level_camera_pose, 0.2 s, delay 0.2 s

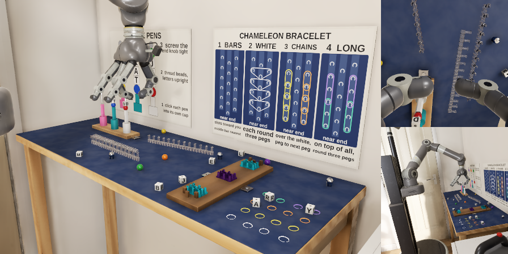R -164 187 1025, 0 100 -8, -65 -6 -76, 24, tips 0 -25 158, 30 123 159, 0 22 160, -30 124 157. Base. Camera 336, 0 26 97, 100 0 0
R459547506500600492435494424024t500500500i500500500m500500500r500500500 B500500500

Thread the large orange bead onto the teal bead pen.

R472562487498600494437494423025i500502498m500501500
